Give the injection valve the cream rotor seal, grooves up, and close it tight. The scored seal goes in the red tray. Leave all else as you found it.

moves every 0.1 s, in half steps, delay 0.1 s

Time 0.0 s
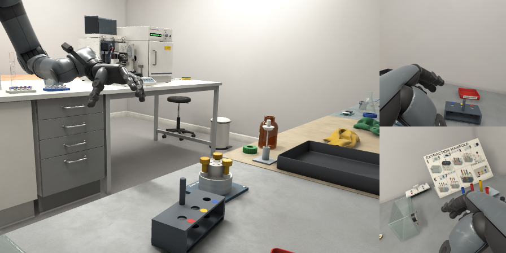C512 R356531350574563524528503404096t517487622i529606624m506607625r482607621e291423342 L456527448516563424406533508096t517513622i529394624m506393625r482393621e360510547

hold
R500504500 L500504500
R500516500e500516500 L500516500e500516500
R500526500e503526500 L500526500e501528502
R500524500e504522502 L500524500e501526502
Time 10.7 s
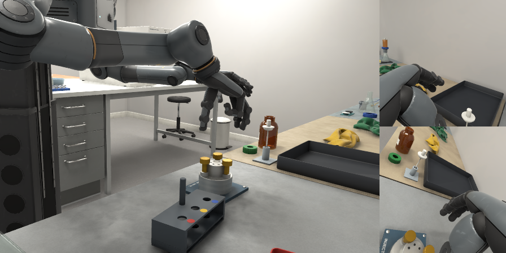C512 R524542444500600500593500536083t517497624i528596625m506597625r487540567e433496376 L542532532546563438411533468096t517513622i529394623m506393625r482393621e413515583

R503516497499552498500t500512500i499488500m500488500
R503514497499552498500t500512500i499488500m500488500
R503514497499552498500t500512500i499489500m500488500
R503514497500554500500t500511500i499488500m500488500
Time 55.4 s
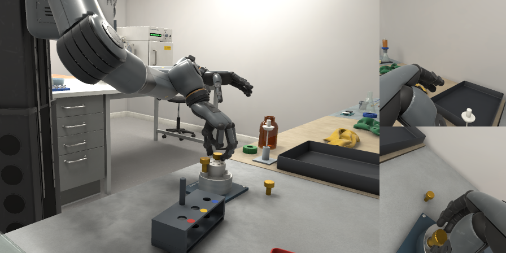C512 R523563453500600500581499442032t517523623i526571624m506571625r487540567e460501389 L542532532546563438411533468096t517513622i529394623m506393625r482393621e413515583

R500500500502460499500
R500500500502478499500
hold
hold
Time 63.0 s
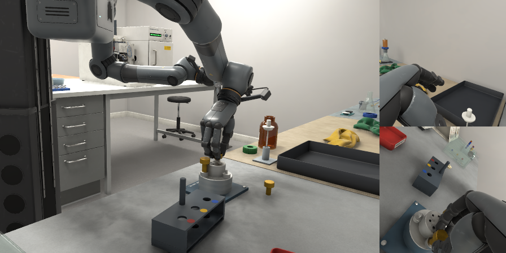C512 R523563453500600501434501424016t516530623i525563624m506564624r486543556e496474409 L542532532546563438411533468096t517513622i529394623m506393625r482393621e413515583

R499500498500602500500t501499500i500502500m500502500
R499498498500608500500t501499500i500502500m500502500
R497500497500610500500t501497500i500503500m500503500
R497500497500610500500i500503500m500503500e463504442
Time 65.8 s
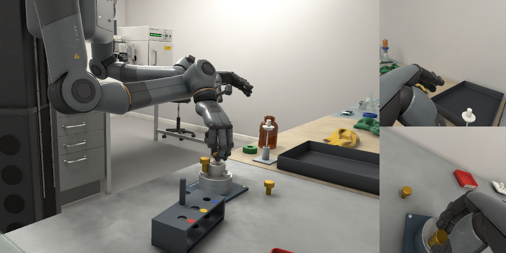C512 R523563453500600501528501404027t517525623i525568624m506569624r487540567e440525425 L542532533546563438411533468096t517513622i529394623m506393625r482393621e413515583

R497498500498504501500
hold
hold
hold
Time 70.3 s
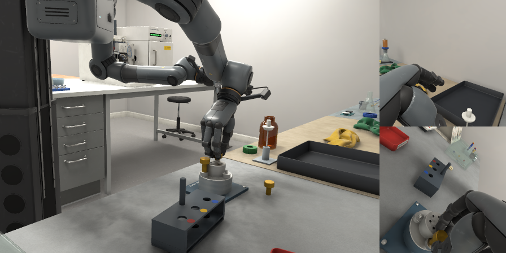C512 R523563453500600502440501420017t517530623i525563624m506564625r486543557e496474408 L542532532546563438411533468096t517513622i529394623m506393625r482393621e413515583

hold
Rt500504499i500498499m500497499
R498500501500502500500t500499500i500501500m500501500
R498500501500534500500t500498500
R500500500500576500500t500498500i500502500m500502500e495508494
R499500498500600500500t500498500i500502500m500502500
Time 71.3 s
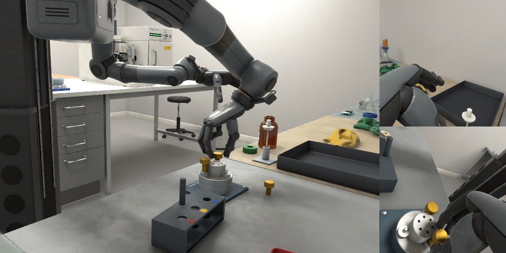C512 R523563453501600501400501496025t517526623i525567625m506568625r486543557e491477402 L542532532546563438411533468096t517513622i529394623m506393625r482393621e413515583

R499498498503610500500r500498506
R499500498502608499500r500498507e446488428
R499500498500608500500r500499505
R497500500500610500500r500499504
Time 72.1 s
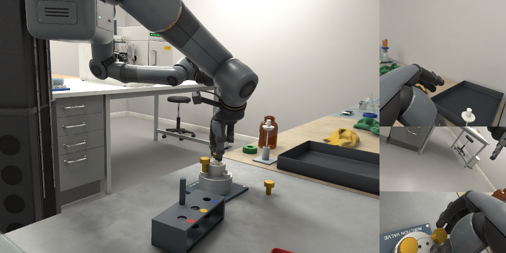C512 R523563452500600499503501600027t517525623i525568625m506569625r487540566e469470376 L542532532546563438411533468096t517513622i529394623m506393625r482393621e414515583

R495500507502568499500e429548479
R497500505502570499500e417576490
R498498504500572497500
R498500504499580496500
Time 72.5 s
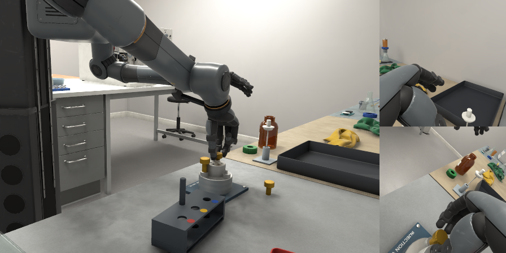C512 R523563453499600500553500585027t517525623i525568625m506569625r487540566e456479372 L542532532546563438411533468096t517513622i529394623m506393625r482393621e414515583

R501500504497596497500
R503498503497608497500
R501498502497612497500
R501498502497610497500
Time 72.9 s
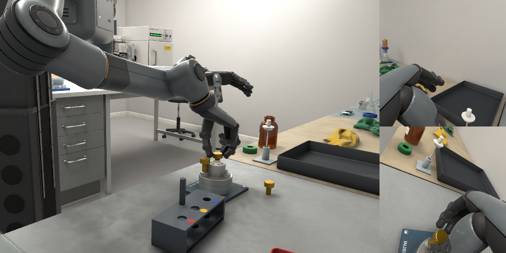C512 R523563453499600501595501530027t517525623i525568625m506569625r487540566e438501381 L542532532546563438411533468096t517513622i529394623m506393625r482393621e414515583

R501498502497610497500e487580614
R503498503497610500500
R503498503497610500500
R503496503497610500500e532536629
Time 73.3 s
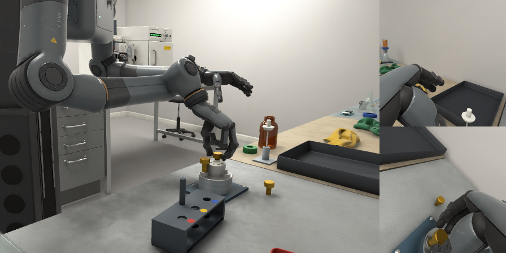C512 R523563452500600501586501449027t517525623i525568625m506569625r487540566e434519405 L542532532546563438411533468096t517513622i529394623m506393625r482393621e414515583

R501496502497610500500e547518615
R500496503496586501500
R500496503496542501500
hold
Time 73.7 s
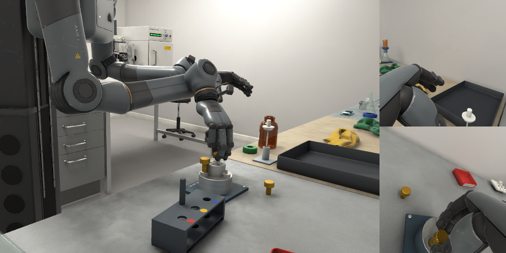C512 R523563452500600501527501404027t517525623i525568625m506569625r487540566e441525428 L542532533546563438411533468096t517513622i529394623m506393625r482393621e413515583

hold
hold
hold
R501500502500498500500t500502500i500497500m500497500
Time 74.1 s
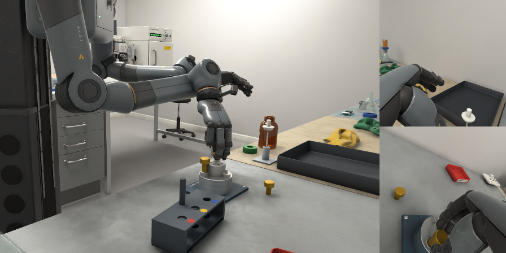C512 R523563453500600500522500403027t517525623i525568625m506569625r487540566e442525430 L542532532546563438411533468096t517513622i529394623m506393625r482393621e413515583

R500500500t500505500i500495500m500494500
R499500498500498500500
R499500498500490500500t500504500m500499500
R500500500500456500500t501510497i500495498m500494497r500500499e487498445
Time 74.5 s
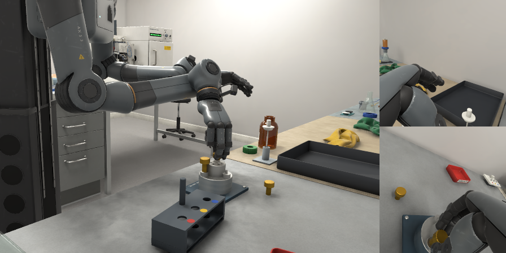C512 R523563453500600500524500403020t517528623i525565625m506565625r487540566e441525430 L542532532546563438411533468096t517513622i529394623m506393625r482393621e413515583

R498500501500418500500t502524491i499489496m500488494r500500497
R497500500500398500500t504532486i499485494m500483492
R497498500502390499500t504533485i499484494m500482492r500500497e474460375
R499498498502388499500t504534484m500482492r500500497
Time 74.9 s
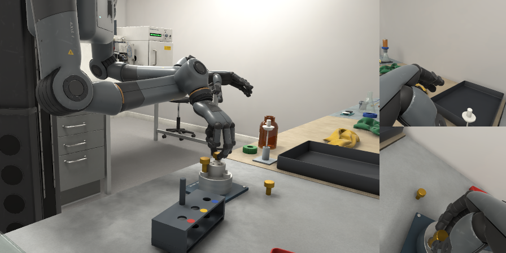C512 R523563453500600499569500428015t518531623i525562624m506564624r487540564e437522413 L542532533546563438411533468096t517513622i529394623m506393625r482393621e414515583

R499498498501390502500t503532485m500483492
R500498497501390502500t502529487i499487495m500485493r500500497e511416387
R500498497502388499500t501524490i499489496m500487494r500500497
R500498497502388499500t501520492i499491497m500490495
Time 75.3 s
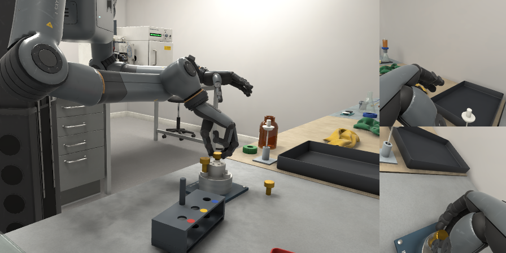C512 R522563453500600499600500503014t518532623i525562624m506564624r487540561e436508387 L542532532546563438411533468096t517513622i529394623m506393625r482393621e414515583

R502500499501392502500t500517494i500493498m500491496r500501498
R502498499501406502500t500515495i500494498r500501498
R503498497503420500500t500517495m500491497
R503498497501426502500t501521493i499491498m500489496r500501499
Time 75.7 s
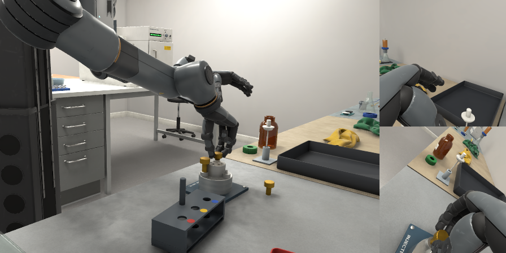C512 R522563453501600499568500573016t518531623i525562624m506564624r487541558e450485372 L542532532546563438411533468096t517513622i529394623m506393625r482393621e413515583

R505498496500430500500t501525490i499490497m500487495
R505500496500430500500t502527489i499488496m500486494r500501499
R506500498500430500500t501525490i499489496m500487494
R506500498500416500500t501523491m500487495
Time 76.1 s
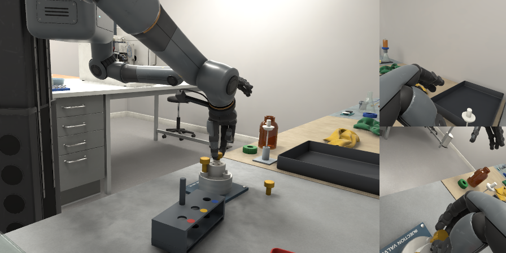C512 R522563453501600500521500598015t518531622i525562624m506564624r487542557e465471373 L542532532546563438411533468096t517513622i529394623m506393625r482393621e413515583

R506498500501400502500
R506498500500390503500t500521492i499490497m500488495
R506498500500388500500t500520493i499491497m500489495e567520569
R505498503500388500500t500519493i499492497
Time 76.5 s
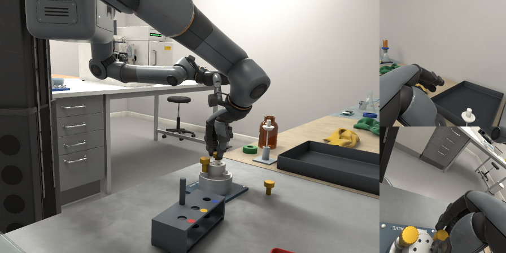C512 R522563452501600501452500588015t517532622i525562624m506564624r486543556e476475383 L542532532546563438411533468096t517513622i529394623m506393625r482393621e413515583

R505498503498388501500t500518494m500489496
R504498505498388501500m500490496e553502573
R504498505499388498500t500519493i499491497m500489495
R502498506499388498500
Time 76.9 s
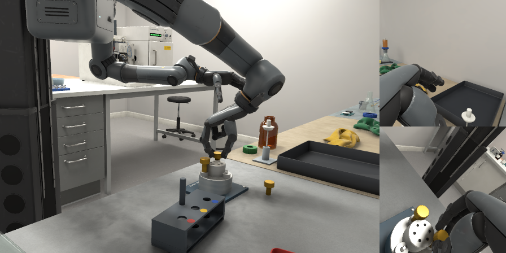C512 R523563452500600502403500523015t517531623i525562624m506564624r486543556e489477398 L542532532546563438411533468096t517513622i529394623m506393625r482393621e414515583

R501498504500390500500t501522492i499490497m500488495e528490547
R501498504498390501500t501525490i499489496m500486494
R500498506497390500500t502526489i499488496
R498498504499426498500
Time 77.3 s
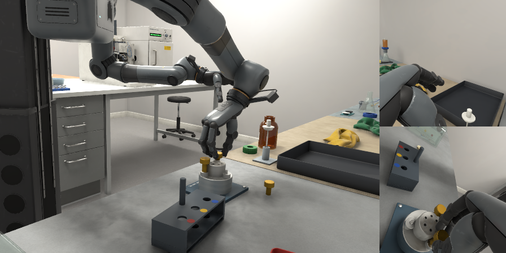C512 R523563453500600502417501444015t517531623i525562624m506564624r486543556e495475407 L542532532546563438411533468096t517513622i529394623m506393625r482393621e413515583

R497498503500470500500
hold
Rt501524491i499489497m500487495
Rt501520493i499491497m500489496
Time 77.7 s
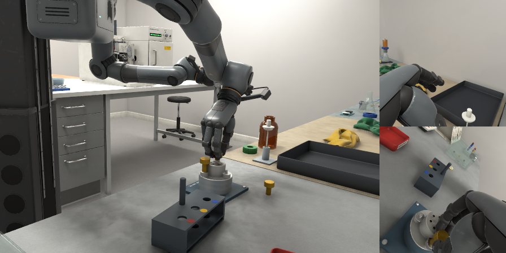C512 R523563453500600501440501420015t517531622i525562624m506564624r486543556e496474409 L542532532546563438411533468096t517513622i529394623m506393625r482393621e413515583

Rt500509498i500496499m500495499
R498498501500504500500t500499500i500500499m500500499
R498498501500536500500i500501500m500501500
R498500501500578500500t500499500i500502500m500502500
R497500500500600500500t500499500i500502500m500502500e489510481
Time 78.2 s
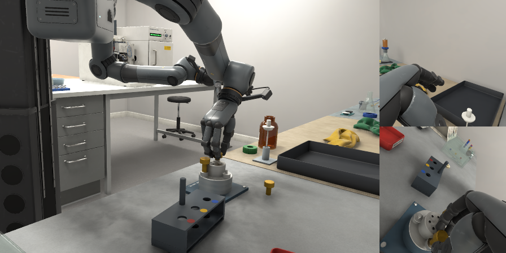C512 R523563453500600501431501427019t517529623i525563624m506566624r486543556e495474408 L542532532546563438411533468096t517513622i529394623m506393625r482393621e413515583

R499498498500608500500t500499500i500502500m500502500
R499498498500610500500
R499500498500610500500m500500499e467502447
R499500498500608500500
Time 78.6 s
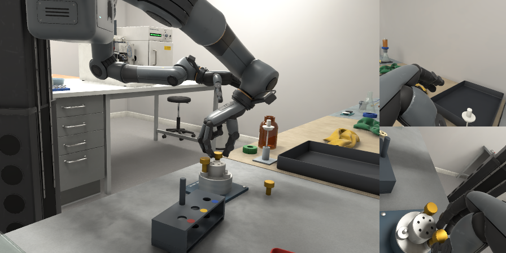C512 R523562453500600501400500499022t516528623i525566624m506568624r486543556e491477402 L542532532546563438411533468096t517513622i529394623m506393625r482393621e414515583

R499500498502608499500
R497500500502610499500i500499500m500500501e444488426
R497500500502610499500m500500501
R498498501502610499500
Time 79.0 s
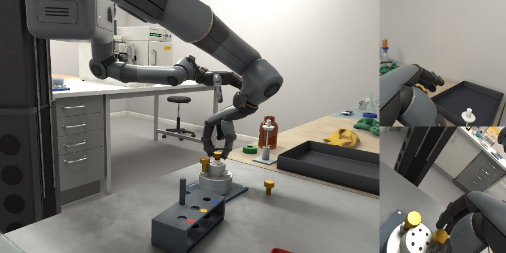C512 R523563453500600500432500573022t516528623i525566624m506567624r486543556e481476388 L542532532546563438411533468096t517513622i529394623m506393625r482393621e413515583

R497500500502608499500
R500500500500596497500
R498500501500578497500
R500500503502570499500i500499499e452510475
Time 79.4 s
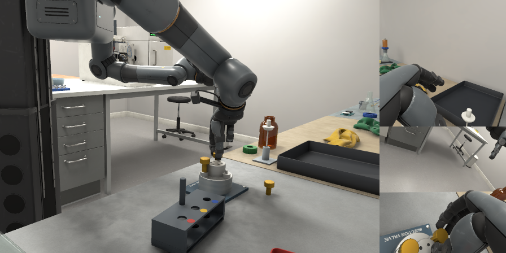C512 R523562452500600499504501600022t516528623i525566624m506567624r486543556e468471375 L542532532546563438411533468096t517513622i529394623m506393625r482393621e414515583

R497500505502568499500e432550482
R497500505502570499500i500499499e416576491
R497498503500572497500
R498500504500582497500t501500499
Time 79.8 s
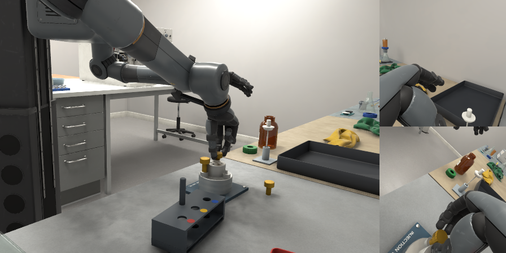C512 R522562453499600500554500584022t516527623i525565623m506567624r486543556e455479372 L542532532546563438411533468096t517513622i529394623m506393625r482393621e414515583

R501500504499598498500t501499500i500501501r500499502
R504500502499610498500t500499500
R504498499497612497500i500502501m500501500r500499505
R503500500497612497500t500499500r500499505e468596607
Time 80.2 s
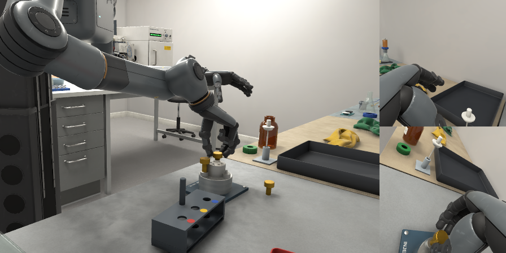C512 R523562453499600501596500529023t517526623i525566624m506567624r487542557e438502381 L542532532546563438411533468096t517513622i529394623m506393625r482393621e413515583

R501500502497612500500i500502500r500499505
R501498502497610500500r500499504
R503498503497610500500t500499501r500500503e522550626
R501498504498610501500r500500503
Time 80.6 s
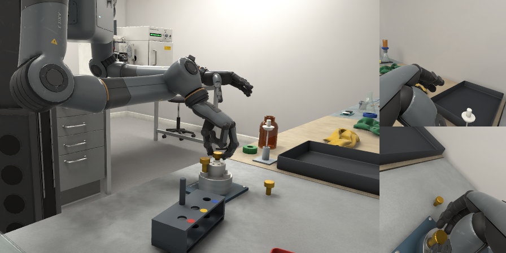C512 R523563452500600501585500448026t517526623i525568624m506568624r487540563e433520405 L542532532546563438411533468096t517513622i529394623m506393625r482393621e413515583

R500498503498610501500e547518615
R498500501497582503500
R500498503497538503500r500500501
R498498501
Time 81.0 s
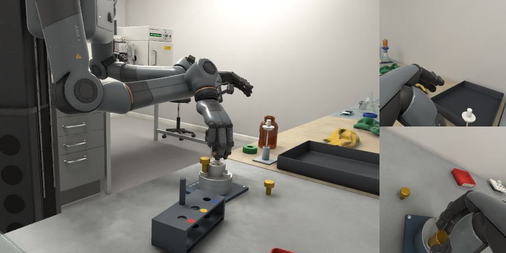C512 R523563452500600501527501404027t517525624i525568624m506568624r487540566e441525428 L542532533546563438411533468096t517513622i529394623m506393625r482393621e413515583

hold
hold
hold
R501500502500498500500t500504500i500498500m500497500
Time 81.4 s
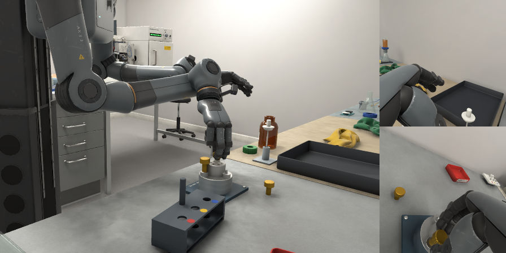C512 R523563453499600500522500403027t517525624i525568624m506568624r487540567e442525430 L542532532546563438411533468096t517513622i529394623m506393625r482393621e413515583

Rt500506500i500497500m500495500
R499500498500498500500i500497500
R499500498500490500500i500497501m500501500
R500500500500456500500t502516495i500494499m500493497r500500499
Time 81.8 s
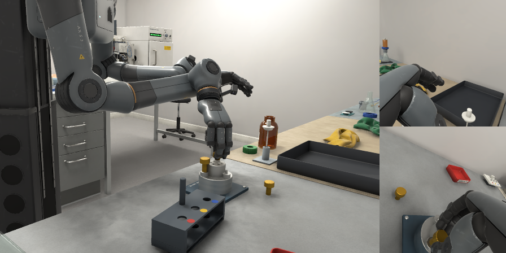C512 R523563453499600500524500403020t517529624i525566624m506566625r487540567e442525429 L542532532546563438411533468096t517513622i529394623m506393625r482393621e413515583

R498500501500418500500t504532486i499487495m500485493r500500497e474490406
R497500500500398500500t505538481i499483493m500481491
R497498497502390499500t503532485i499487494m500483492r500500497
R499498496502388499500t503531486i499486495m500482493r500500497e481444371
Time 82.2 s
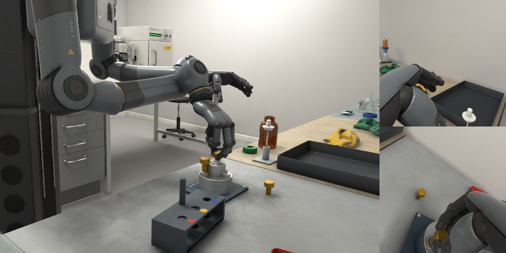C512 R523563453499600499569500428015t518532623i525563624m506565624r487540564e437522413 L542532533546563438411533468096t517513622i529394623m506393625r482393621e413515583

R500498497500390500500t502529487i499487495m500483493r500500497
R500498497500390500500t501526489i499489496m500485494r500500497
R500500497503388500500t500522492i499492498m500488496r500500497e529402396
R502500499503388500500t500519493i500494498m500490496
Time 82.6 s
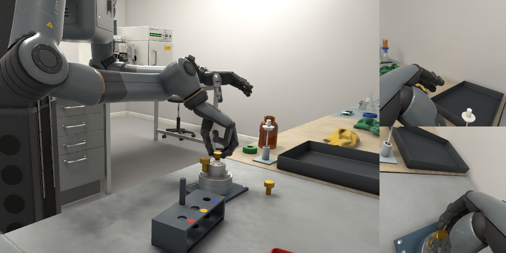C512 R522562453500600499600500502015t518532623i525562623m506565624r487541561e435509388 L542532532546563438411533468096t517513622i529394623m506393625r482393621e414515583

R502500499501390502500t500516495i500495499m500491497r500501497
R503500497501404502500t499514496i500496499m500492497
R503500497503420500500
R503500497503426500500m500491497r500501499
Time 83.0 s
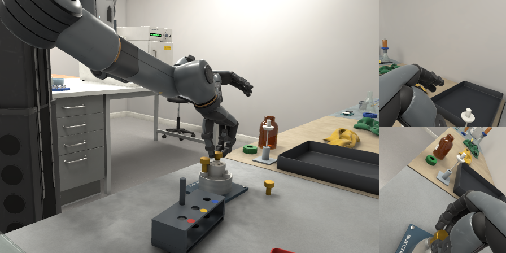C512 R522562453500600499568500573016t517531623i525563624m506565624r487541557e450485372 L542532532546563438411533468096t517513622i529394623m506393625r482393621e414515583

R505500496500428500500t500517495i500495499
R506500495500430500500t500519494m500490497r500501499
R506500498501428502500t500518494i500494498
R506500500500412503500t499516494
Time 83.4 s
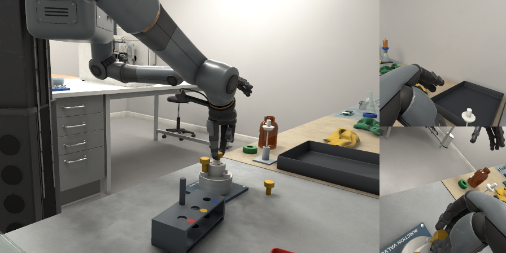C512 R522562453501600500520500598016t518532623i525563624m506565624r486542556e465470373 L542532532546563438411533468096t517513622i529394623m506393625r482393621e413515583

R506500500500398500500t499514496i500495499m500491497
R506500500501390502500t499513496
R505500503500388503500t499515495m500490496
R505500503498388501500i500495498e565514576
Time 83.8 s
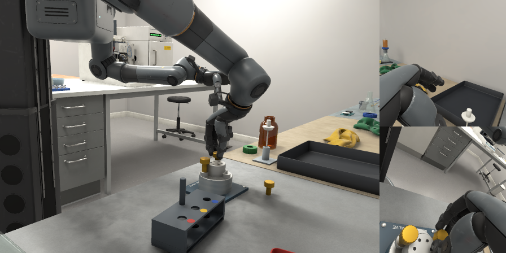C512 R522562452501600501451500587016t518532623i525563624m506565625r486543556e477474383 L542532532546563438411533468096t517513622i529394623m506393625r482393621e413515583

R504500505500388500500t498513496m500491497
R504500505500388500500
R504500505500388500500t499515495e545498567
R501500504497388500500t499518494i500494499m500489496
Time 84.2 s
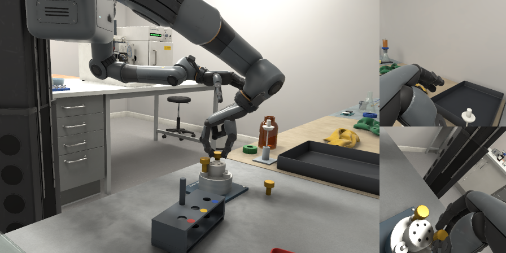C512 R523562452501600502402500522016t517531623i525563624m506565624r486543556e489477398 L542532532546563438411533468096t517513622i529394623m506393625r482393621e413515583

R500498506497388500500t500519493i500494498
R500500506500388500500e520486533
R500500506500394500500t500518494
R498498504497430500500
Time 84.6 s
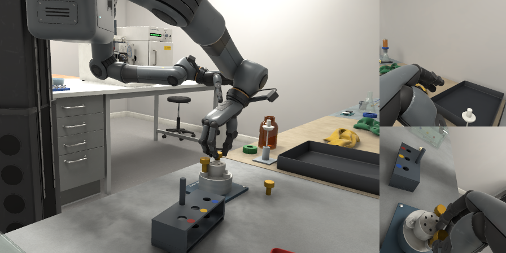C512 R523562453500600502419501442015t517532623i525563624m506565625r486543556e495475407 L542532532546563438411533468096t517513622i529394623m506393625r482393621e413515583

Rt500519493m500488495
R497500503500494500500
hold
Rt500516495m500490496
